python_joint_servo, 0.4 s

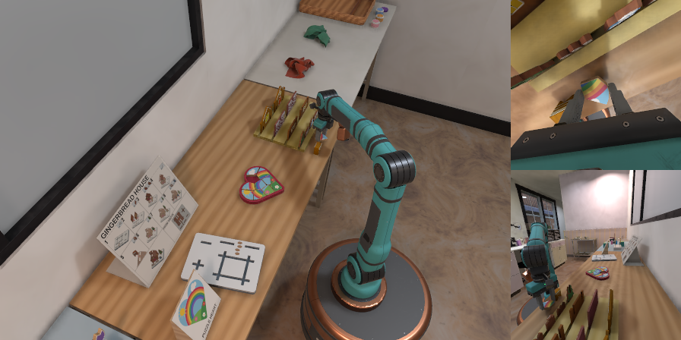R joints 66 1 105 0 74 147, 305 -540 41, 0 1 -100, -54 -84 -1, 45. Base. Camera 454 975 1453, 7 -66 -75, -99 -12 1
arm.servo_j([1.149, 0.011, 1.840, 0.005, 1.294, 2.568])
arm.gripper.move(0.045)
base.move(0.000, 0.000, 0.000)

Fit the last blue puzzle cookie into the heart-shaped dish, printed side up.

arm.servo_j([1.043, 0.007, 1.657, -0.001, 1.474, 2.296])
arm.gripper.move(0.044)
